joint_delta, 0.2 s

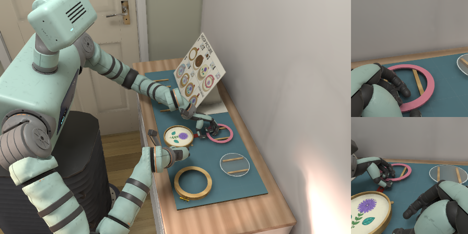R joints 47 43 -39 121 60 -65 96, 497 -10 58, -16 71 -68, 99 12 -10, 10, tips 13 24 105, 13 55 105, 5 37 63. L joints 44 35 -31 106 33 -72 112, 620 101 11, 28 -58 -76, -90 -43 0, 12, tips 14 -22 90, 15 -57 92, 5 -37 62. Torso joints 101. Base. Camera 508 -733 884, -2 73 -68, 100 4 1

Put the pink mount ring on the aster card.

Rt500500500i500500500m500500500 L499499500500499500500501t500500500i500500500 B500500500
